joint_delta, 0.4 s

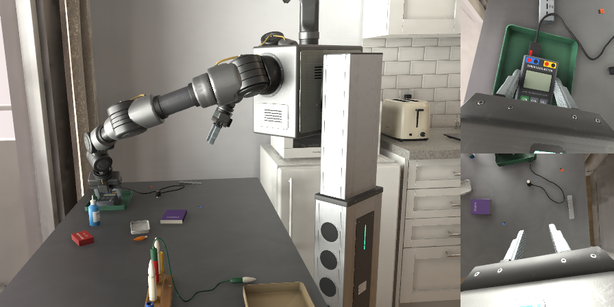R joints 108 6 -118 110 -40 -10 -47, 497 42 219, 24 38 -89, 85 -53 0, 48. L joints 65 44 -88 54 -40 11 60, 670 411 26, 41 -34 -85, -64 -77 0, 65. Torso joints 779. Base. Camera -811 1160 523, 71 -67 -21, -69 -73 -2

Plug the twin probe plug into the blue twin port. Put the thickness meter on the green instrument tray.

L502497498492496505499525 B500500500
